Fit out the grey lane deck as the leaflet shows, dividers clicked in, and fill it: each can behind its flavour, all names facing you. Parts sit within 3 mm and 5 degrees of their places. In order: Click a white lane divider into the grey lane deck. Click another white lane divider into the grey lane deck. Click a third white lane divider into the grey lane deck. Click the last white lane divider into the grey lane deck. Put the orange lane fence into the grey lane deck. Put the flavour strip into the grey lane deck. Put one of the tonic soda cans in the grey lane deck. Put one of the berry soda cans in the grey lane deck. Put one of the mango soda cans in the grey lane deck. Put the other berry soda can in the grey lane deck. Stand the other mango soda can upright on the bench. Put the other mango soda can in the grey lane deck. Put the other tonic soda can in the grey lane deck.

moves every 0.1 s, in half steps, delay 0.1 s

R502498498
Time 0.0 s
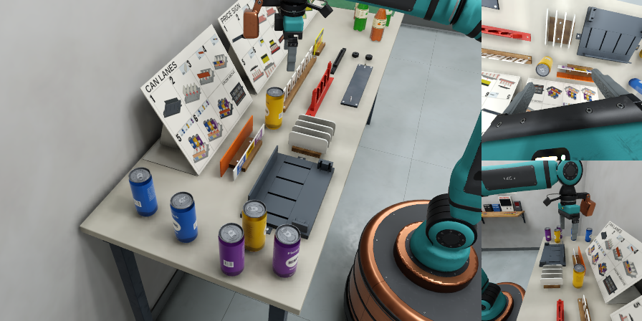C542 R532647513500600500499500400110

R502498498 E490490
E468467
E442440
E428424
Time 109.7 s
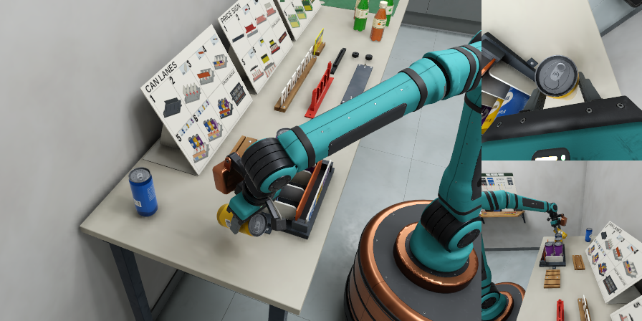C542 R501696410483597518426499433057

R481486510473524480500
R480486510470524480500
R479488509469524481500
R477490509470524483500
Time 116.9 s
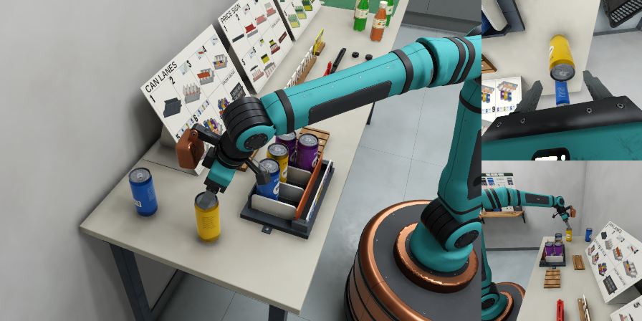C542 R481681419460591510477500403080

R505496503505468532500
R507496503503468532500
R506496501501470530500
R508496502499472528500
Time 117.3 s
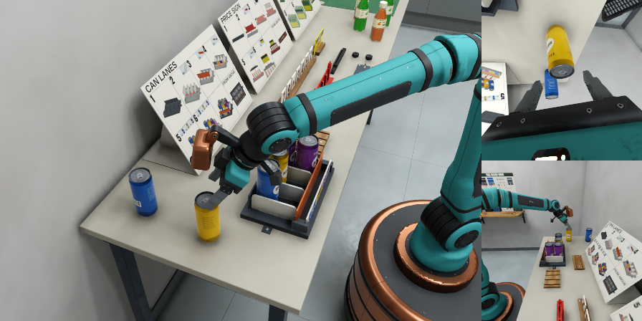C542 R481681419441581502498500400080

R508496500498476524500
R508498500497480518500
R506498501497486512500
R504500502497490508500
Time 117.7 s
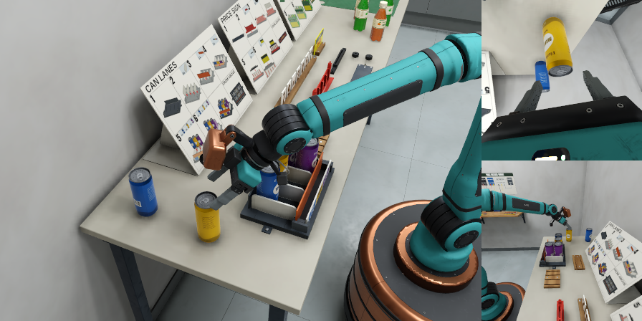C542 R483680419431571491513500401080

hold
hold
hold
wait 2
R494516499500502500492
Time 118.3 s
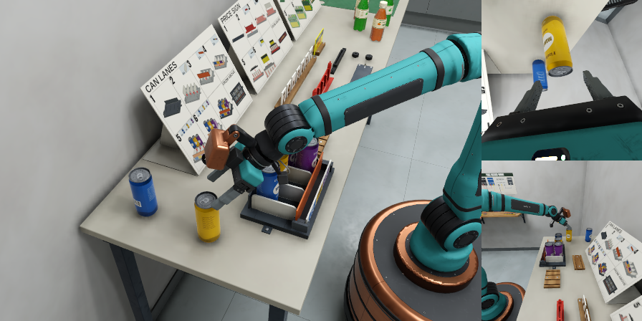C542 R483681419429570488516500401080

R486536500500504500500
R478552499500506500500
R478552499
R482540497500504502500
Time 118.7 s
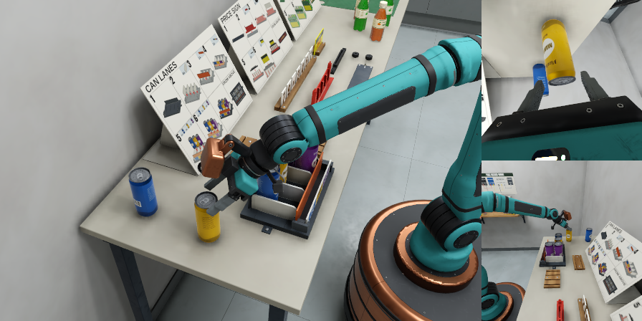C542 R480688419429570490513500401072

R490528499
R496514499
hold
hold
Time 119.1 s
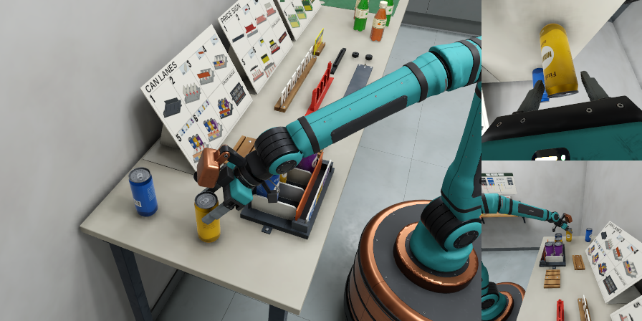C542 R477693418428569491512500401072

R502496502
hold
R502496502500500500460
R502498500500500500460
R502498500500500500460
R502498500500500500490
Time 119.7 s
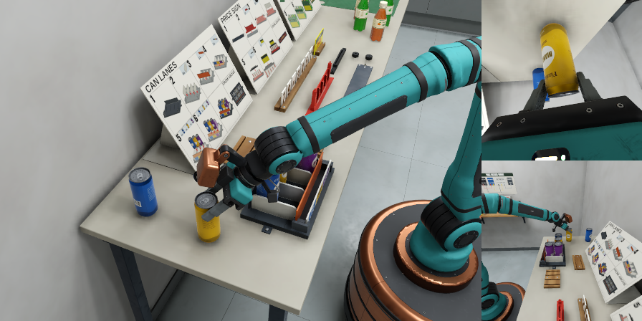C542 R477693419428569491512500401057

R502498500500500500490
R502498500500500500490
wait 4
R502472500
R504444500500502500500
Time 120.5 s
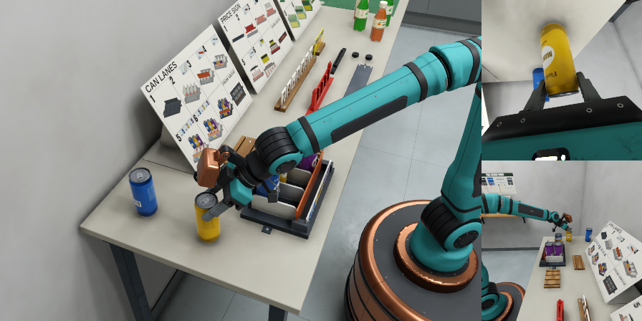C542 R477693418429569491512500401057

R512408499500508500500
R529394495500516500500
R558404488500526502500
R586428480500536502500
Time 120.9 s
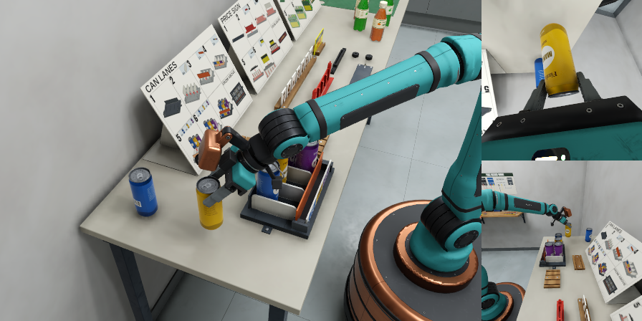C542 R480678418429570496505500400057

R605454475500542502500
R611472474500544500500
R611484480500542500500
R605490487500542500500
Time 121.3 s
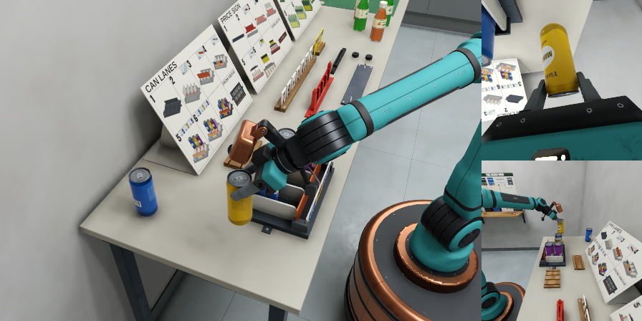C542 R500670413430569515479500402057

R596492503500542500500
R585494517500544500500
R575494532500544500500
R570494544500544500500
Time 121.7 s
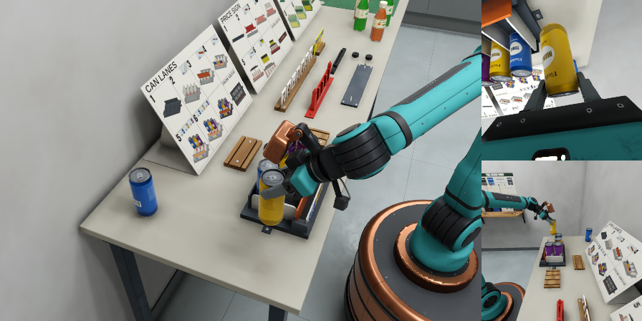C542 R517669414436569534453500412057

R562494559499544498500
R556494573499544498500
R549494591500544500500
R544494606501542499500
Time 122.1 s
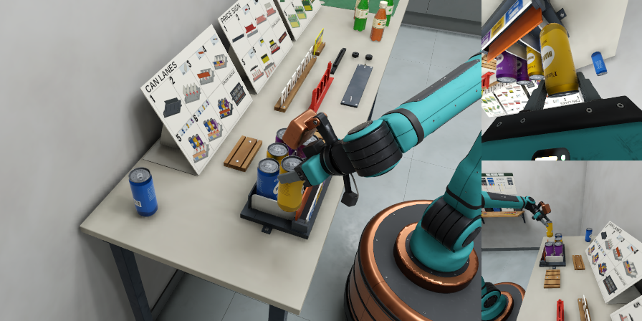C542 R528668425448570550430499428057

R538494614501538499500
R534496615501536498500
R529506601500530500500
R523516582500524500500
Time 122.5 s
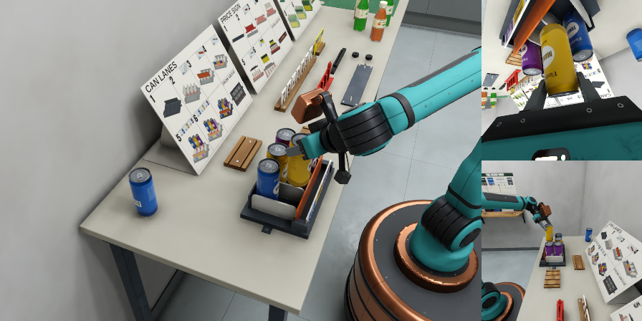C542 R535667446462570561415500447057

R514522550500516500500
R509524525
R504516509502504501500
R503506504
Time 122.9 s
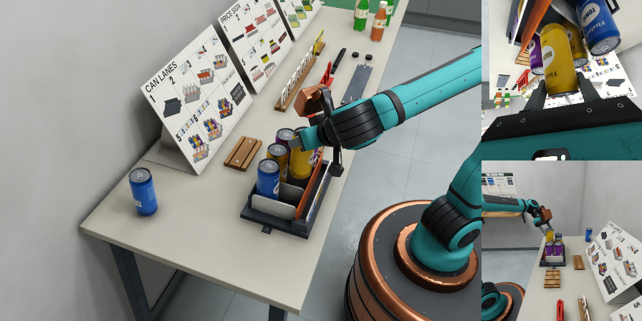C542 R537672455468570564410500455057

hold
hold
hold
R500516500
R497538501
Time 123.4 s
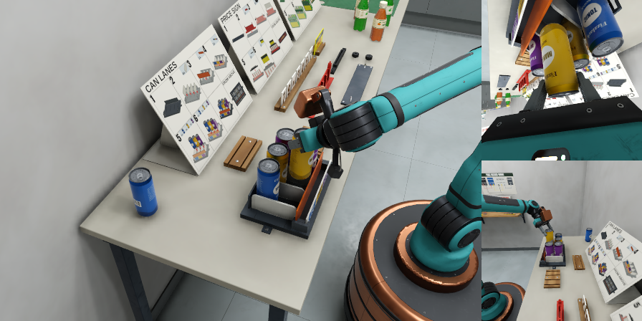C542 R537672455468569565410500456057

R496554503
R499556502
R502552501
R502544501
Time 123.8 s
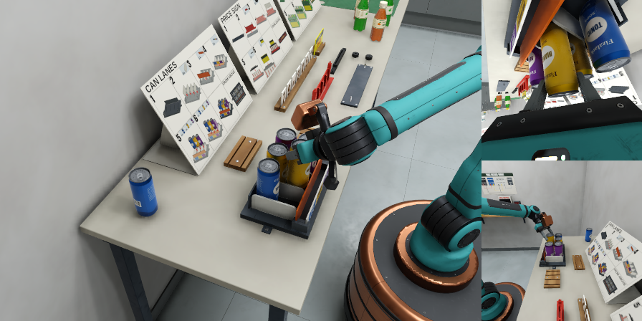C542 R536683456468569565410500456057

R502534501
R503522499
R503510499
hold
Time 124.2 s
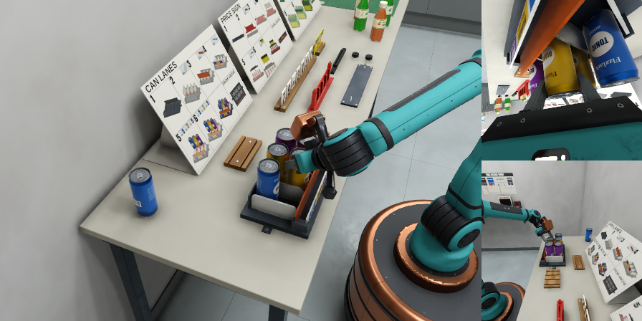C542 R536689455468569565410500456057

hold
R502496501
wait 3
R502498501500500500510
R502498501500500500506
hold
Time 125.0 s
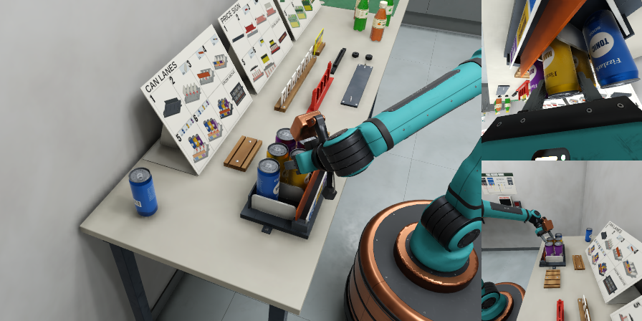C542 R536689455468569565410500456067

hold
hold
hold
R502472501
R502442501498498499500
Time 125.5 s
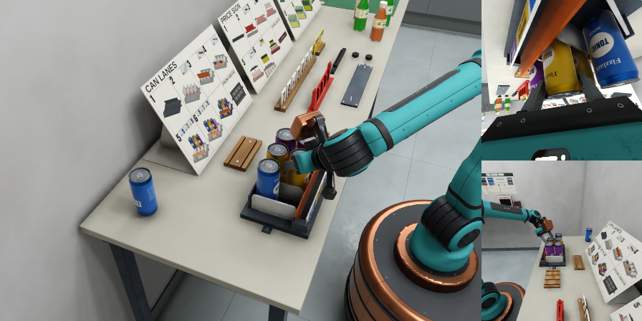C542 R536689455468569565410500456063

R500410500496488498500
R494400499495476497500
R477416497493466496500
R461442496493460496500
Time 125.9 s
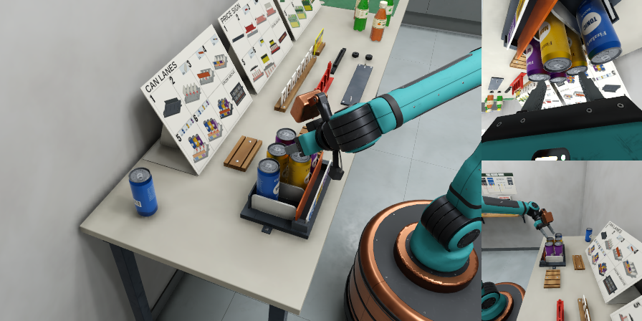C542 R535673455463572559415500447063

R443474491493458496500
R432492491494456495500
R427506489492456493500
R428508490493456493500
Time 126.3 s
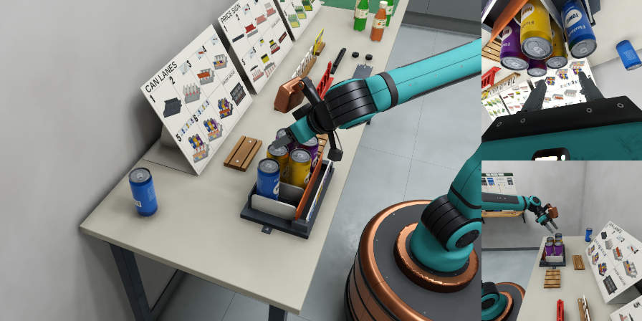C542 R524669454452576544432500426063

R433508489494456492500
R434508489494456492500
R436508489495456492500
R438508490495456491500
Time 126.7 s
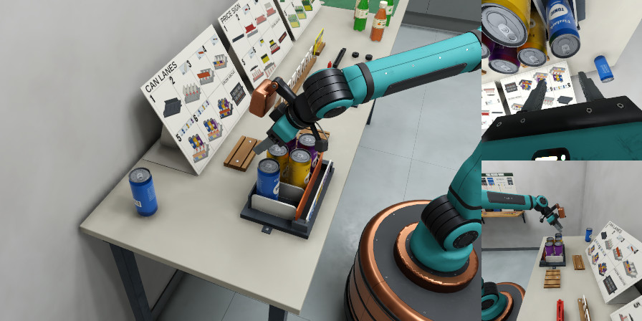C542 R511670452447580527456501410063

R439508490496456491500
R440508492497456492500
R442508492498456492500
R443508491498456490500
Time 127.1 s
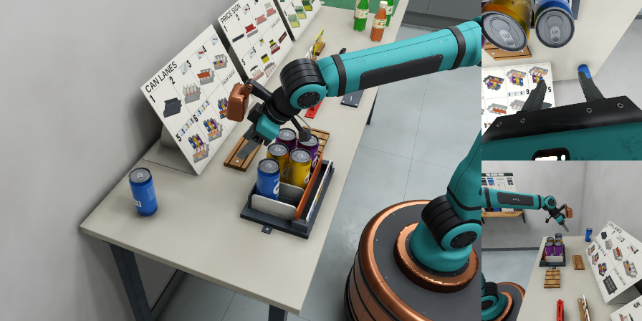C542 R499672450447584510483501401063

R442506490499456490500
R441506491499458490500
R444506491500458490500
R443506491501456490500
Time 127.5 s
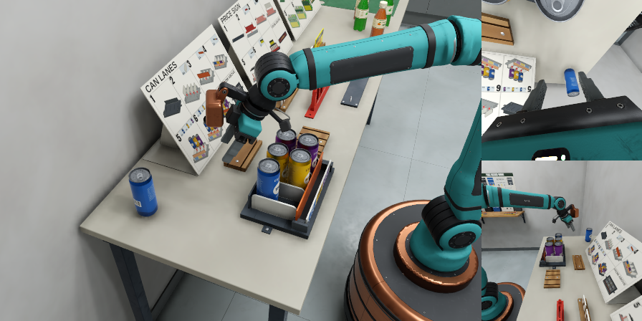C542 R488674448452588495512501401063

R443506491501456490500
R441506491502456492500
R440506492502458492500
R439508491504458491500
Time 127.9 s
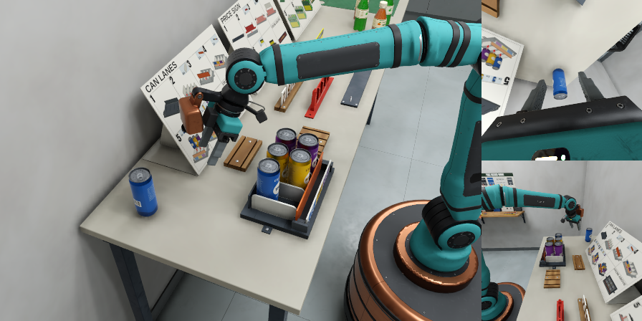C542 R476676446461591484539500408063

R438508491504456491500
R436508492505456491500
R433508492505456492500
R429508491508458493500
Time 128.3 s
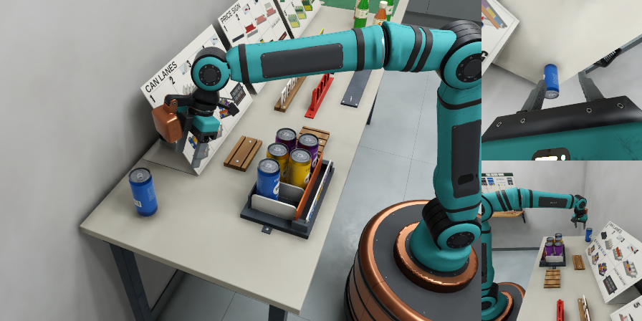C542 R464678444472593477564500423063

R424508489508458494500
R422508489506458494500
R421510491506462495500
R425510493506466495500
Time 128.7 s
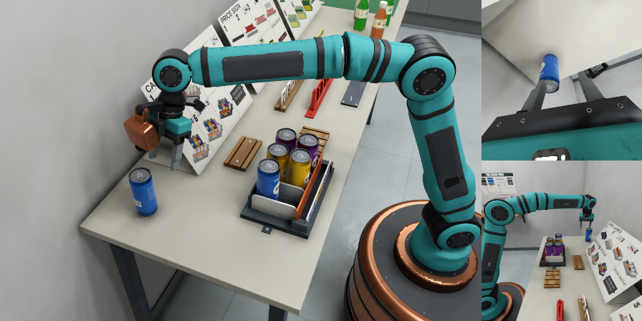C542 R450680442483595475583500444063

R438506492505474497500
R455504493503482498500
R473500496502490499500
R486500498
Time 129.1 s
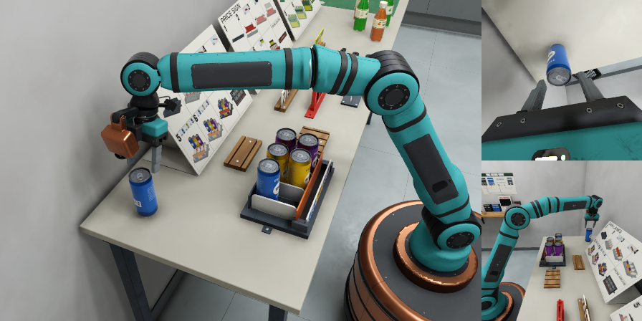C542 R438681441489597476591500458063

R494498501
R498498501
hold
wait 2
R501516497501500502509
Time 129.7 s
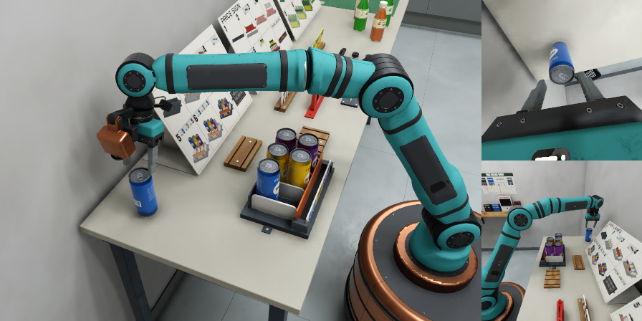C542 R437682441490597476591500459063

R499536494
R499552492
R499550492
R499540494
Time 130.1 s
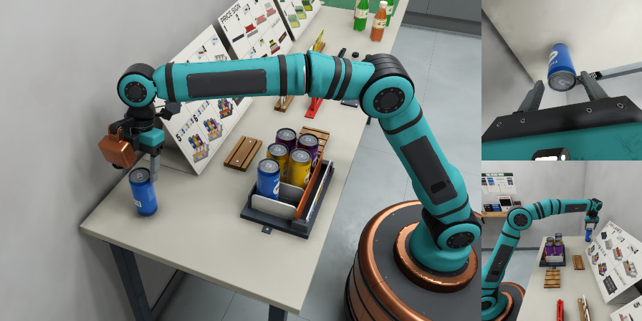C542 R436689440489597477591500459072

R502526495
R501512497500502500500
hold
hold
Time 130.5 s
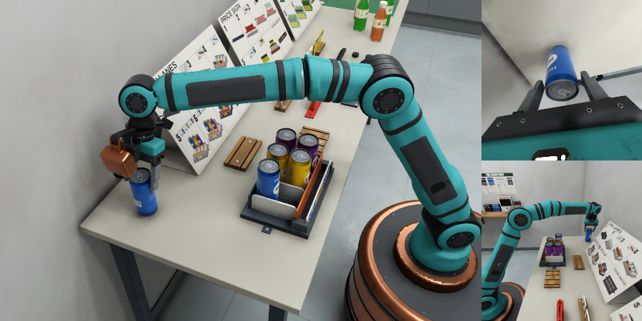C542 R436694439489597477591500458072

hold
R503498501500500500460
R503498501500500500460
R503498501500500500460
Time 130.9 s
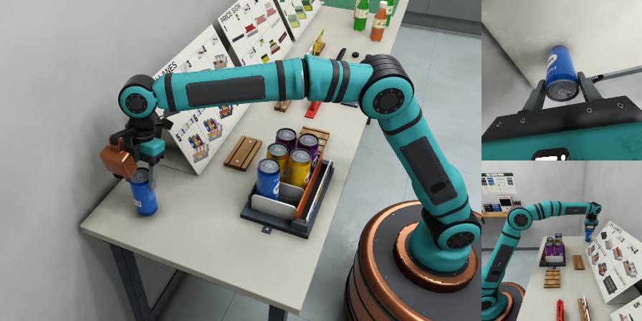C542 R436694439489597477591500458057

R503498501500500500490
R503498501500500500490
R503498501500500500490
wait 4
R503470501
R504442500
R514408498500508500500
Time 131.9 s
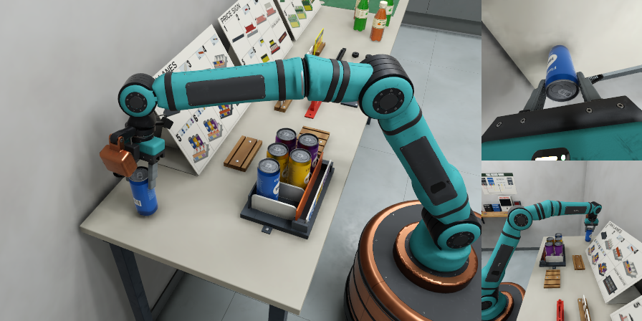C542 R436692439489597477591500458057

R528392494498520501500
R551398486498532501500
R570416483501538502500
R586436480501542502500
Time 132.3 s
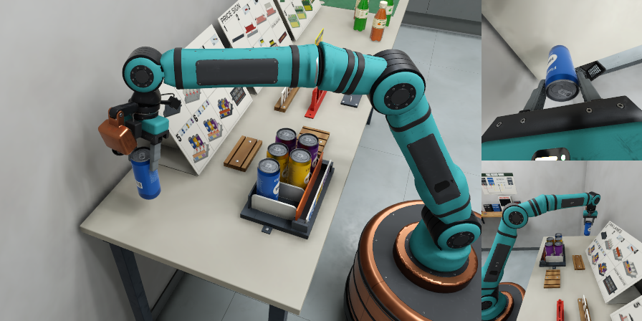C542 R442674437486597478584500445057

R590450478500542500500
R590460478500542500500
R590466479500542500500
R590470480500542500500
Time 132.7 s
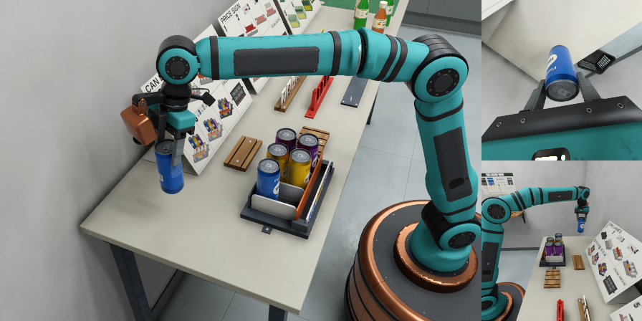C542 R459666433480597484565500424057

R589472479500542500500
R587474480500544500500
R584474480500544500500
R583474481500542500500
